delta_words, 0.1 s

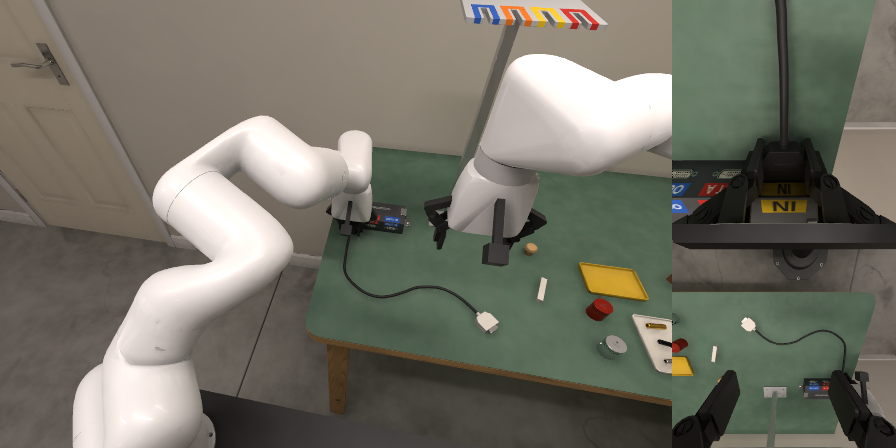R 218 419 357, 0 100 0, -98 0 18, 89. L 42 680 640, 0 100 1, -98 0 19, 38. Camera 1507, 0 72 69, 100 0 0

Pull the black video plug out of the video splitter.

R right 0 L left 3 near 12 tipaway 0 close 9
